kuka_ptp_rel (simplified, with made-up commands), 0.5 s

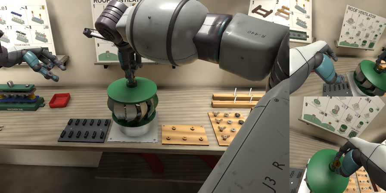R joints 147 26 -95 102 -106 81 -102, 764 60 244, 0 1 -100, 100 2 0, 9, tips 12 37 153, 31 77 156, 9 56 87. L joints 130 89 -78 132 73 -53 92, 651 318 268, 33 -63 -70, -90 -45 -2, 40, tips 21 -17 154, 21 -99 155, 9 -54 93. Torso joints 310. Base. Camera 196 -264 574, 75 36 -55, 41 -91 -3

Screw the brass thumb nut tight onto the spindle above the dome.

R: GRIP(16.1)
R: SET_thumb({thumb_x 1.8, thumb_y -12.7, thumb_z 2.0})
R: SET_index({index_x -5.1, index_y 13.2, index_z 2.5})
L: GRIP(40.0)
